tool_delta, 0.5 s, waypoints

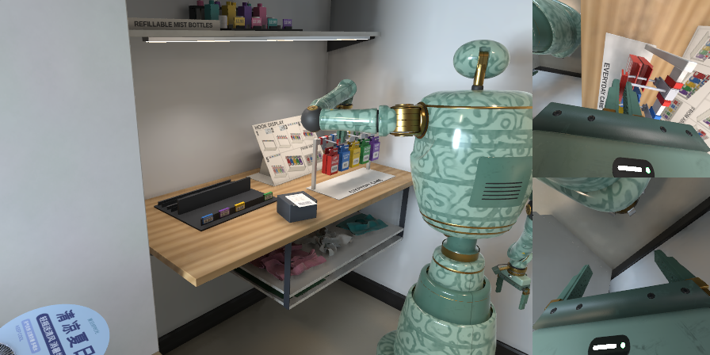R 1015 1032 1473, 0 100 0, -27 0 96, 110. L 324 435 1747, -2 100 3, -68 -3 73, 9. Base. Camera 1500, 0 33 94, 100 -1 0

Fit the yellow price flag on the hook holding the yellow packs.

R500500500 L500500491500500500515 B500500500
